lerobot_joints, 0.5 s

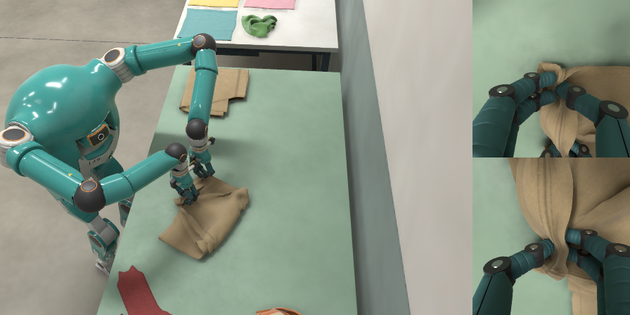R joints 109 30 -84 88 -91 80 -93, 476 43 821, 1 0 -100, 100 -10 1, 6, tips 0 -4 141, 12 21 145, -12 18 145. L joints 122 61 -110 110 -81 61 63, 470 160 826, -1 0 -100, 100 -9 -1, 0, tips 0 13 143, 12 -2 144, -12 0 142. Torso joints 411. Base. Camera 1157 -623 2099, -37 54 -75, 84 54 -3
{"right_j1.pos": 109.4, "right_j2.pos": 30.0, "right_j3.pos": -83.5, "right_j4.pos": 87.9, "right_j5.pos": -90.9, "right_j6.pos": 79.8, "right_j7.pos": -92.9, "right_grip.pos": 5, "right_thumb_x.pos": 0.0, "right_thumb_y.pos": -3.5, "right_thumb_z.pos": 141.2, "right_index_x.pos": 11.5, "right_index_y.pos": 20.5, "right_index_z.pos": 144.9, "right_middle_x.pos": -11.5, "right_middle_y.pos": 18.2, "right_middle_z.pos": 144.9, "left_j1.pos": 122.1, "left_j2.pos": 61.4, "left_j3.pos": -109.5, "left_j4.pos": 109.7, "left_j5.pos": -81.0, "left_j6.pos": 61.3, "left_j7.pos": 63.3, "left_grip.pos": 0, "left_thumb_x.pos": 0.0, "left_thumb_y.pos": 13.2, "left_thumb_z.pos": 143.0, "left_index_x.pos": 11.5, "left_index_y.pos": -1.7, "left_index_z.pos": 144.0, "left_middle_x.pos": -11.5, "left_middle_y.pos": 0.1, "left_middle_z.pos": 142.3, "t1.pos": 411.0, "forward.pos": 0.0, "left.pos": 0.0, "turn_left.pos": 0.0}

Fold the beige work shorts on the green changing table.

{"right_j1.pos": 111.2, "right_j2.pos": 30.6, "right_j3.pos": -82.1, "right_j4.pos": 86.8, "right_j5.pos": -88.6, "right_j6.pos": 81.9, "right_j7.pos": -94.6, "right_grip.pos": 0, "right_thumb_x.pos": 0.0, "right_thumb_y.pos": 16.3, "right_thumb_z.pos": 129.4, "right_index_x.pos": 11.5, "right_index_y.pos": 0.1, "right_index_z.pos": 137.9, "right_middle_x.pos": -11.5, "right_middle_y.pos": -1.8, "right_middle_z.pos": 137.0, "left_j1.pos": 125.0, "left_j2.pos": 62.0, "left_j3.pos": -109.3, "left_j4.pos": 108.1, "left_j5.pos": -77.4, "left_j6.pos": 63.3, "left_j7.pos": 60.6, "left_grip.pos": 0, "left_thumb_x.pos": 0.0, "left_thumb_y.pos": -9.8, "left_thumb_z.pos": 130.0, "left_index_x.pos": 11.5, "left_index_y.pos": 15.5, "left_index_z.pos": 134.7, "left_middle_x.pos": -11.5, "left_middle_y.pos": 13.3, "left_middle_z.pos": 135.2, "t1.pos": 410.0, "forward.pos": 0.0, "left.pos": 0.0, "turn_left.pos": 0.0}
